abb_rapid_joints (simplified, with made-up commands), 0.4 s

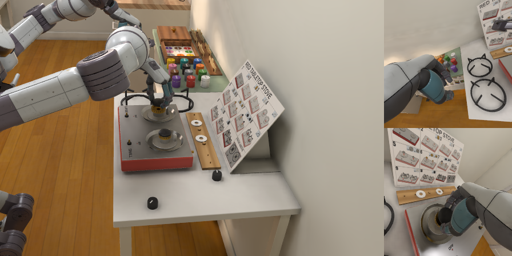R joints 150 8 -101 93 -97 107 -50, 740 106 134, 2 -2 -100, 64 -77 3, 50, tips 21 21 153, 34 91 155, 9 91 155. L joints 143 77 -75 120 75 -97 58, 643 415 243, 1 0 -100, -94 -33 -1, 24, tips 21 -36 153, 33 -80 154, 9 -80 155. Torso joints 267. Base. Camera 576 -1195 843, 19 82 -53, 98 -18 8
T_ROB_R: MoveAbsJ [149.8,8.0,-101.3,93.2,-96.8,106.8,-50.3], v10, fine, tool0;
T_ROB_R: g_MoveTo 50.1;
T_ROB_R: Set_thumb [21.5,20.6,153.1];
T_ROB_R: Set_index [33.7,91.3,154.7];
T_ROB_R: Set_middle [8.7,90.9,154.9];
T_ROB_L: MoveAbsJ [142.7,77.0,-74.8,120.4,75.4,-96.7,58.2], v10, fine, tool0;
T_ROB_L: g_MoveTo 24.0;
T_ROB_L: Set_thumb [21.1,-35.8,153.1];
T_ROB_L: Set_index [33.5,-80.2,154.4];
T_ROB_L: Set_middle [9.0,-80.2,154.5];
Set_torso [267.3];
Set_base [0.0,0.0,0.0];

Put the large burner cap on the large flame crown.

T_ROB_R: MoveAbsJ [149.2,7.9,-101.5,93.5,-97.1,106.5,-49.8], v10, fine, tool0;
T_ROB_R: g_MoveTo 35.5;
T_ROB_R: Set_thumb [22.5,34.7,151.2];
T_ROB_R: Set_index [32.7,83.6,153.5];
T_ROB_R: Set_middle [8.7,84.3,153.3];
T_ROB_L: Set_thumb [20.9,-36.0,153.2];
T_ROB_L: Set_index [33.5,-80.5,154.6];
T_ROB_L: Set_middle [8.9,-80.4,154.6];
Set_base [0.0,0.1,0.0];
